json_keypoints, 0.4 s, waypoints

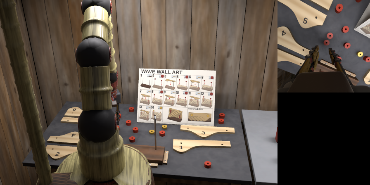R 544 7 93, 8 3 -100, 31 -95 0, 39. Camera -888 -145 1015, 88 1 -47, -2 -100 -4
{"arm": {"points": [534.0, 3.1, 212.9, 534.8, 34.5, 93.4, 552.6, -21.2, 93.2]}}

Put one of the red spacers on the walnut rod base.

{"arm": {"points": [537.0, -8.7, 209.7, 531.5, 26.4, 91.4, 571.0, -16.8, 91.2]}}
